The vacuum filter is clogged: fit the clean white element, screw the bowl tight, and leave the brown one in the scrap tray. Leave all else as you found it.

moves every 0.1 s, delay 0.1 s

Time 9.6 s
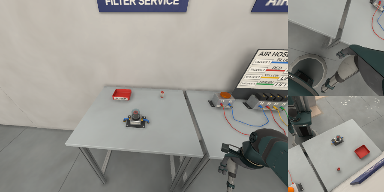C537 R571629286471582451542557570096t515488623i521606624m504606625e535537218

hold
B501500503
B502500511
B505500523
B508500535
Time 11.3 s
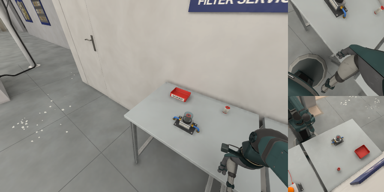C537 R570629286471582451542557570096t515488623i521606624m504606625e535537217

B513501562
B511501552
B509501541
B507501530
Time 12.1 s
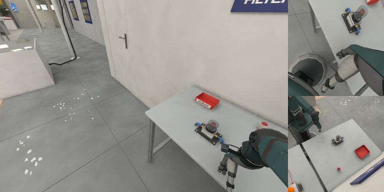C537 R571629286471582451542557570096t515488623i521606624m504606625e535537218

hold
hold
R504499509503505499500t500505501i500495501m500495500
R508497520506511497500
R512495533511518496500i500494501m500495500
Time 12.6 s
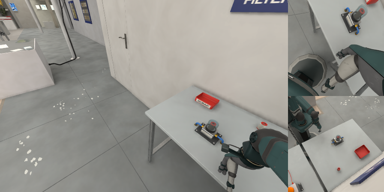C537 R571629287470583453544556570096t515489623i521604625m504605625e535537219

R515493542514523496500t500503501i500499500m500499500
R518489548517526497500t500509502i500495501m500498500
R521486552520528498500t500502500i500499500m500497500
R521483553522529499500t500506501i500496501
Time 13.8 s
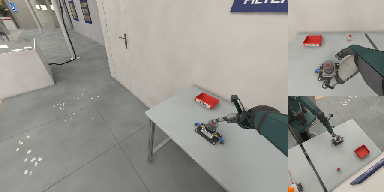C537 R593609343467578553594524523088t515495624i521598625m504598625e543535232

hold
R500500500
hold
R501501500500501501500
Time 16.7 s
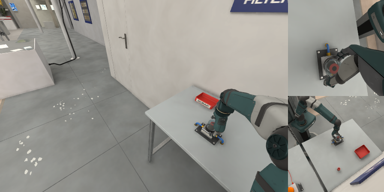C537 R596635354513580558482560422074t515503625i521591626m504593625e559545270

R500500500t500495499i500504499m500495500
Rm500495500
Rm500495500
Rt500507500i500495500m500498500
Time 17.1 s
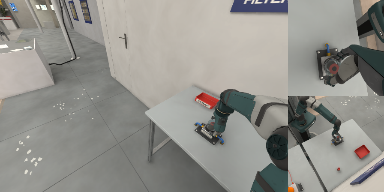C537 R596635354513580558482560422071t515504625i521592625m504587625e559545270

hold
Rt500506500
Rt500507500i500495500m500495499
R500500500500498500500t500508500i500494500m500494499
R502500500501488500500t500509500i500494500m500493499
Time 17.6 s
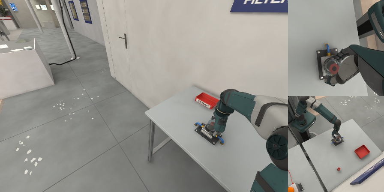C537 R596635354513580558482560422066t515507624i521588625m504587625e559545270

R504500500501474500500t500511500i500493501
R506500501501459500500t499512499i500492500
R507500502500448500500t496512499m502493499
R507500504501443500500t494513499i501490500
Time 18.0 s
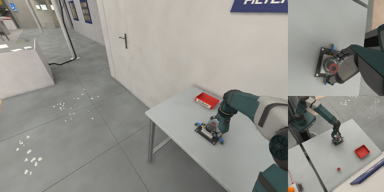C537 R596635354488580558515560421064t519508625i520588625m502586625e560545269

R507500505501441500500
R505501506501441500500t497515499i500489500m501490499
R503501507502441500500
R502501507502442500500t500517499i500488500m501489499
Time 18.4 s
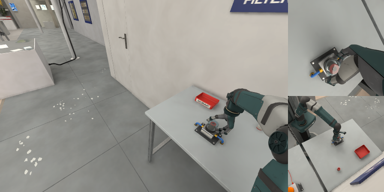C537 R597635354448580531568560457064t514508624i521587625m504587625e564547272

R500501508501442500500t501519498
R499500508501442500500
R497500507501442500500t501521498i500487499m501488499
R496501506500442500500t502522498
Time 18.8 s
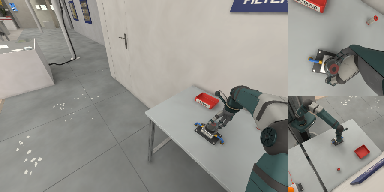C537 R597634355442580484577560521064t514508624i521587626m504587625e567552277

R495501506500442500500t502523498i500486499
R494500505500442500500t502525497i499486499m501487499
R493500503499443500500
R492501502499443500500t502527496i499485499
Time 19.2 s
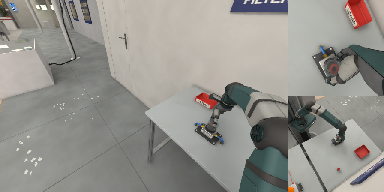C537 R597634356473581447537559572063t514508624i521586625m504586625e567555282

R492501501499442500500t503528496i500484499
R492500499498442500500
R493500498498442500500t503530496i500483499m501486498
R493500497498443500500t502531495
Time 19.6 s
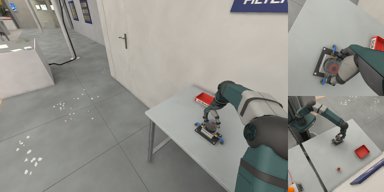C537 R596634356521581445473559576063t515508624i521586625m504586625e565556284

R494500495498443500500t502533495i499482499
R495500494498442500500
R497501493498442500500t501535494i499480498m500485498
R498501493498442500500
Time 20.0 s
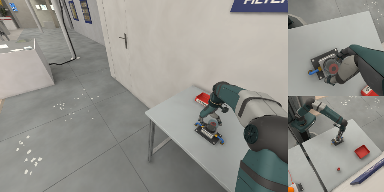C537 R595634356556580478427560532063t516508625i521586626m504586625e561552281

R500501493499443500500t501537492i500479497m501485497
R502501493499443500500
R503500494499443500500
R505500495500442500500
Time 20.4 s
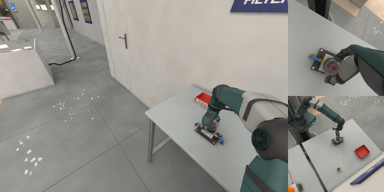C537 R595634355555580524427560467063t516508625i521585625m504586625e558548275

R505500496501446500500
R503501498501465500500
hold
hold
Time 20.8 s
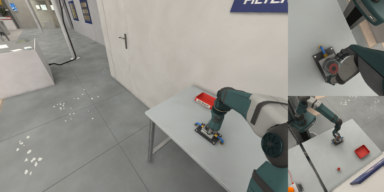C537 R596634354530581551459559430063t516508624i522586625m504586625e558546271

hold
R500499500t500519498i499489499m500492499
R500498500t500499500i499500500m500499500
R500498500502503499500t500498500i500502500m500502500
R499498501502509499500t500496500i500504500m500505500
R498499503501527500500t500490499i500508500m500510500
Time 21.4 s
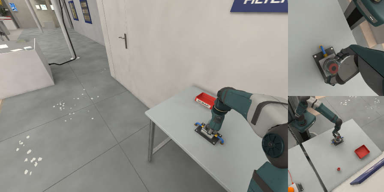C537 R596634354531580551458559431066t515506624i521588625m504587625e558546271

R496500504500546500500t500492500i500508500m500507500
R496501506500557500500t500496500i500502500m500502500
R497500506500560500500t500501500m500498500
R499500506500560500500
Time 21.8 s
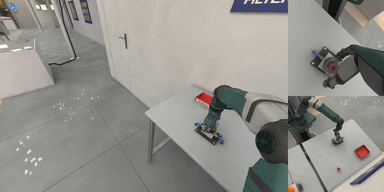C537 R595633355554580527429560464082t515498624i522596625m504595625e558547274

R500500507500559500500t500502500i500499500
R502500507500559500500
R503500506500559500500
R505500505501560500500
